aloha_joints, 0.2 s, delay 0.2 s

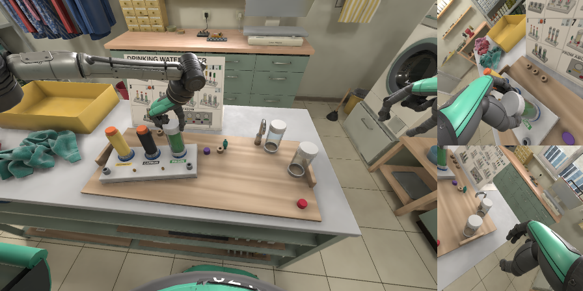R joints 85 89 -71 107 102 -63 -14, 459 -377 1131, 2 1 -100, 86 50 2, 44, tips 15 17 124, 24 76 125, 7 76 126, -10 40 66, -21 39 60. L joints 105 36 -111 97 74 -104 139, 498 218 1029, 0 0 -100, -15 -99 0, 51, tips 15 -13 124, 24 -79 125, 7 -79 125, -10 -40 59, -21 -40 54. Torso joints 334. Base. Head 7 45. Camera 101 9 1390, 67 9 -74, 12 -99 -1
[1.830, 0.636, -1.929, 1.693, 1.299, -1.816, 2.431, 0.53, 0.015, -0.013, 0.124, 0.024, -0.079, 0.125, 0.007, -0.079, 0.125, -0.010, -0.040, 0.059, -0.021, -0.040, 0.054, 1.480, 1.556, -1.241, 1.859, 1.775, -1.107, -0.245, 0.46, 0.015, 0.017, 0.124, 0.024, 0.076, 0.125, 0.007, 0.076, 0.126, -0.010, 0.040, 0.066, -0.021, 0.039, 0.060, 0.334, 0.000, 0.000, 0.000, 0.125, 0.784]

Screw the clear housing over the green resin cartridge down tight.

[1.925, 0.908, -2.014, 2.020, 1.001, -1.408, 1.798, 0.37, 0.016, -0.036, 0.120, 0.023, -0.067, 0.123, 0.006, -0.068, 0.122, -0.010, -0.041, 0.056, -0.021, -0.041, 0.051, 1.481, 1.557, -1.240, 1.860, 1.775, -1.109, -0.244, 0.46, 0.015, 0.016, 0.124, 0.024, 0.076, 0.125, 0.006, 0.076, 0.126, -0.010, 0.040, 0.066, -0.022, 0.039, 0.060, 0.333, 0.000, 0.000, 0.000, 0.125, 0.783]
